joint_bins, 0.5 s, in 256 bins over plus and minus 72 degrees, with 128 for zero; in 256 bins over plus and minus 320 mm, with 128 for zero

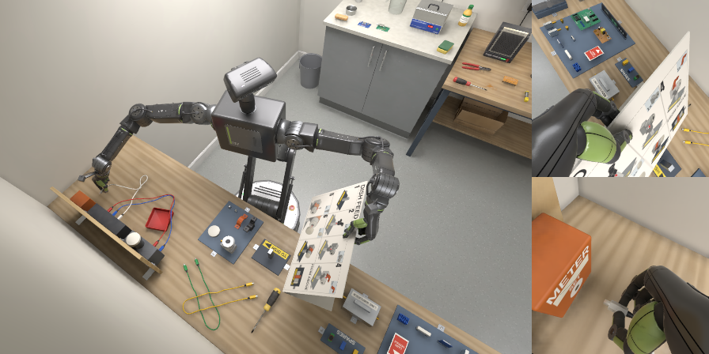R joints 49 80 -67 65 66 -58 105, 418 -697 60, 35 17 -92, -22 -94 -26, 0, tips 19 36 105, 19 56 107, 7 46 61, -10 44 55, -22 42 50. L joints 4 95 27 86 -80 93 -105, 412 502 405, 22 -66 -72, -49 -71 50, 0, tips 22 -46 121, 23 -59 124, 6 -52 122, -10 -43 56, -22 -42 51. Torso joints 439. Base. Camera 823 411 1364, -48 -22 -85, -33 94 -5

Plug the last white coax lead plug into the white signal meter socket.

132 120 130 115 128 127 118 0 128 125 131 127 131 131 128 128 128 128 128 128 128 128 128 128 128 128 128 128 128 128 0 128 128 128 128 128 128 128 128 128 128 128 128 128 128 128 128 128 128 128
